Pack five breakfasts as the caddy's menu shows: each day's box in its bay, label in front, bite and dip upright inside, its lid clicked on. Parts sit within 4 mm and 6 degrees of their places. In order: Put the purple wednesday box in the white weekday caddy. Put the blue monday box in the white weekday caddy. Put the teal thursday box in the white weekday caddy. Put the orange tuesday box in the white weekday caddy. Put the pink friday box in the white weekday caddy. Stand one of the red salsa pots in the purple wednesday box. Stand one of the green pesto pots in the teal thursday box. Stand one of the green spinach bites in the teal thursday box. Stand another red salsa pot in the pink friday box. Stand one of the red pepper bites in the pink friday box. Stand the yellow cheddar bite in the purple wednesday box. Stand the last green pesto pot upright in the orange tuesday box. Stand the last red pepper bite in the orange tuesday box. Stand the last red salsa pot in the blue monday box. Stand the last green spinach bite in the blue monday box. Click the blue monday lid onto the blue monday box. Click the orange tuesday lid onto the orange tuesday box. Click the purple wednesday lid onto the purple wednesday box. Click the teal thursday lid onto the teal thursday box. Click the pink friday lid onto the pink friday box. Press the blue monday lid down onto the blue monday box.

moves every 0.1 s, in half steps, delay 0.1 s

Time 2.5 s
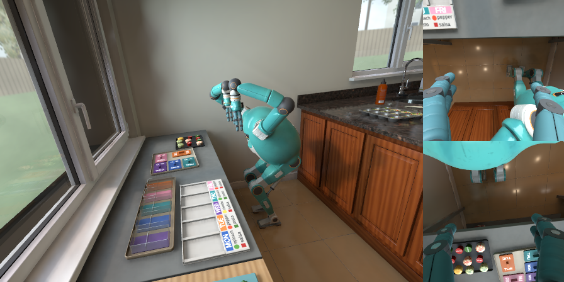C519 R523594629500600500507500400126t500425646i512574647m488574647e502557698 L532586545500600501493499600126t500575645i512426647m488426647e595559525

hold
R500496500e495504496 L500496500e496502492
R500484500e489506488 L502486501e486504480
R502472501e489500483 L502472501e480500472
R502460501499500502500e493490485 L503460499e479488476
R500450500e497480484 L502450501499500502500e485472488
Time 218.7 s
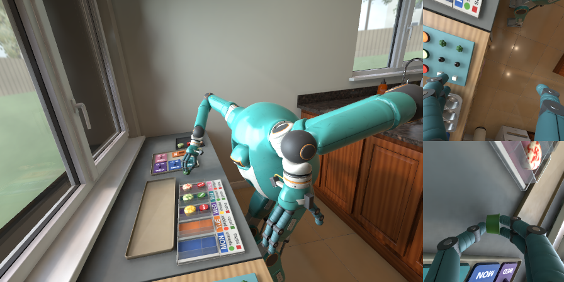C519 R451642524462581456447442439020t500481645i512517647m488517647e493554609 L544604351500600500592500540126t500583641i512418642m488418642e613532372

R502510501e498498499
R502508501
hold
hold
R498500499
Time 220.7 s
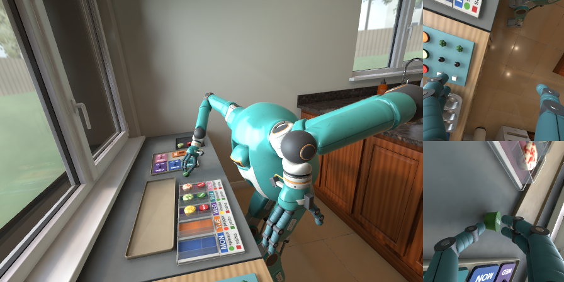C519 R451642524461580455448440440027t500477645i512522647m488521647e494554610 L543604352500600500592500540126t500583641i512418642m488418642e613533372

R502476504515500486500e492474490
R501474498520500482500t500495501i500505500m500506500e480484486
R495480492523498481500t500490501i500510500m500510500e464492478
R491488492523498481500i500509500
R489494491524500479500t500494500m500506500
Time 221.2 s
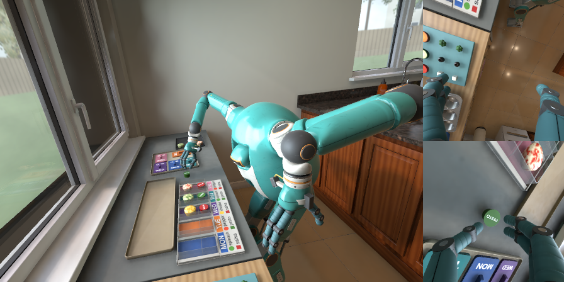C519 R450637524475592470440461430043t500470646i512529647m488529647e487549605 L544604352500600500592499540126t500583641i512418642m488418642e613532372

R489494491525500478500
R489492491524500479500
R489492491524500479500e449472441
R489492491524500479500e449468433
R489492491523500481500e458476442
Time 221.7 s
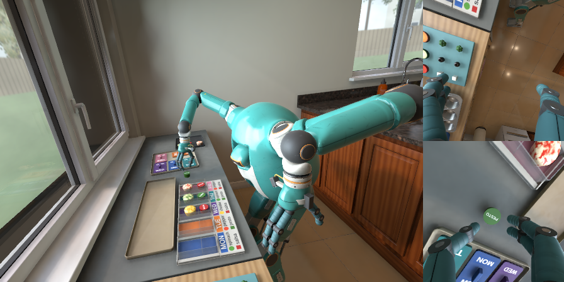C519 R447635522494600492435490424047t500467646i512532647m488531647e472543590 L543604352500600500592500540126t500583641i512418642m488418642e613533372

R494494494513500489500
R498494499
hold
R500498500
hold
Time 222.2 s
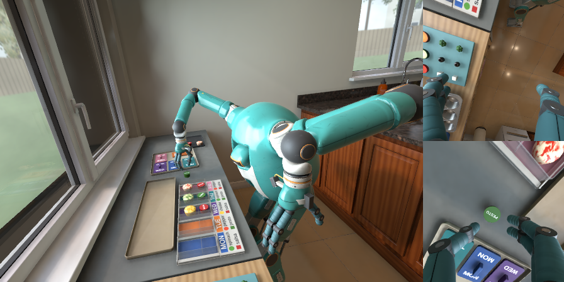C519 R447633522499600498435498424047t500467646i512532647m488531647e469541586 L544604352500600500592500540126t500583641i512418642m488418642e613533372

hold
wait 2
R499500502
R498498503
R497496505502502501500
R495496509
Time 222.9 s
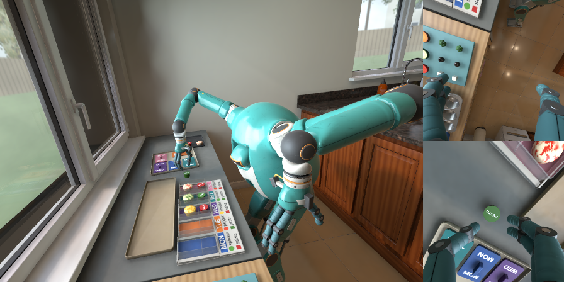C519 R446633522498600498434498425047t500467646i512532647m488531647e470541586 L543604351500600500592500540126t500583641i512418642m488418642e613533372

R496494511503502502500e505492503
R494492515503504502500e506492501
R491490515502504504500e510490506
R491490518502504504500e513492510
R490488520502504504500e513492510
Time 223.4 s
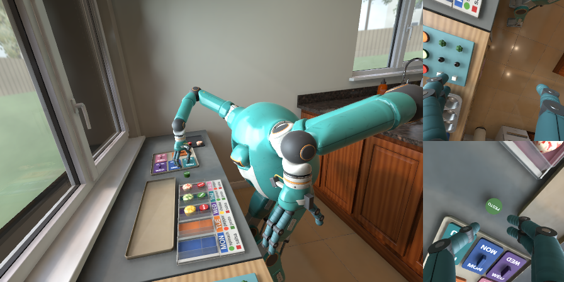C519 R444631526496600501432498427047t500467646i512532647m488531647e472539588 L543604351500600500592500540126t500583641i512418642m488418642e613533372

R489488522502506504500e513494513
R489488522504506505500e513494513
R491488523504506505500e515496514
R493486524502506504500e518498517
R493486524501508503500e518498517
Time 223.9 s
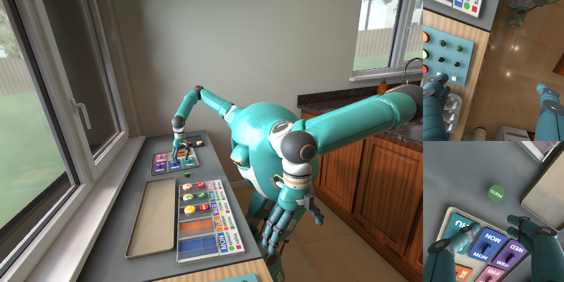C519 R442627532492600503428497430047t500467646i512532647m488531647e476539592 L543604351500600500592500540126t500583641i512418642m488418642e613533372

R494488522501508503500e515500514
R495490520501508503500e516504516
R496490519501506503500e516504516
R495492516499506502500e513508517
R497494512497506501500e511512516
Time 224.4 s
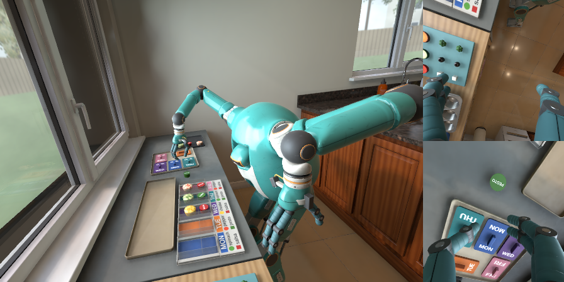C519 R440624538490599503424495435047t500467646i512532647m488531647e481540597 L543604351500600500592500540126t500583641i512418642m488418642e613532372

R501496510497506501500e511512513
R501496505497504501500e509514512
R501496503497504498500e504518512
R503498499497502498500
R505500496497500498500
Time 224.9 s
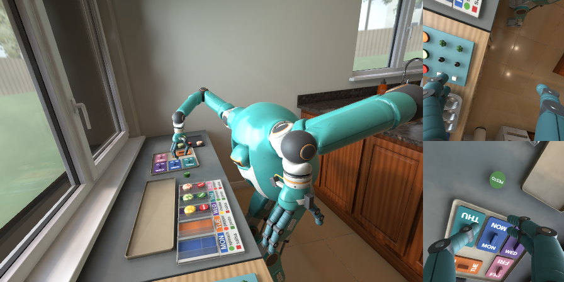C519 R441624539491600501421493439047t500467646i512532647m488531647e482545600 L543604351500600500592500540126t500583641i512418642m488418642e613532372

R505502491497500498500e497518505
R504500489495500497500e493518503
R505500484495498497500e490518501
R506500482497496498500e487520499
R507502481498494496500e485520498
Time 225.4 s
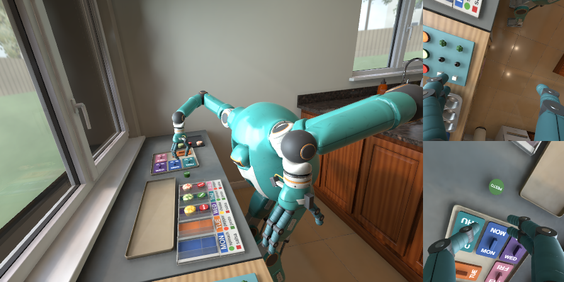C519 R442624535494600497422493438047t500467646i512532647m488531647e481550601 L543604351500600500592500540126t500583641i512418642m488418642e613532372

R505500480498494496500e484516495
R506500478499494497500e482514494
R506498478499494497500e482510491
R505498480499494497500e484508492
R507498481499492497500e483510490
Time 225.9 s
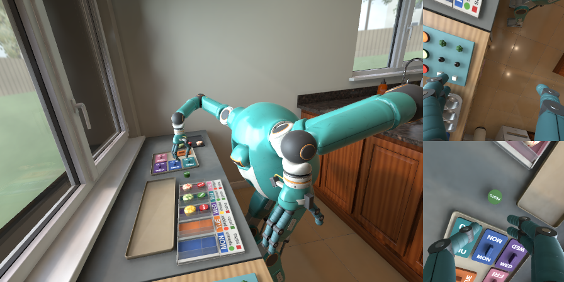C519 R444624529497600495426495433047t500467646i512532647m488531647e476554599 L543604351500600500592500540126t500583641i512418642m488418642e613533372

R507496481501492498500e483506490
R506496482501492498500e484500488
R505496484501492498500e486502492
R505496484502494501500e486500489
R505498487502494501500e487498487
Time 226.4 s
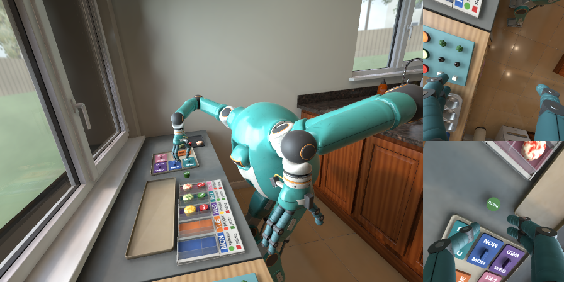C519 R446623524498600496431496428047t500467646i512532647m488531647e471554596 L543604351500600500592500540126t500583641i512418642m488418642e613532372

R504496489503494499500e487500490
R503496490e489502491
R502496492500496500500e494498494
R501498494500496500500e496494495
R500498496502498501500
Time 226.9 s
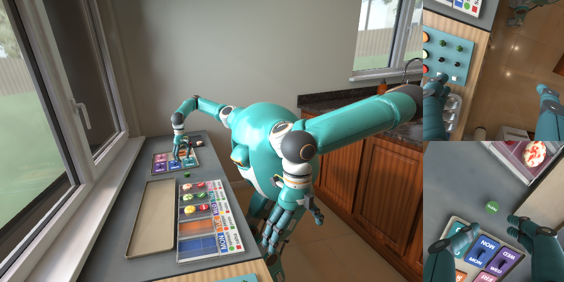C519 R446622522499600498434497425047t500467646i512532647m488531647e469554594 L543604352500600500592500540126t500583641i512418642m488418642e613533372

R499498497502498501500
R501500498
hold
hold
hold
R502510501
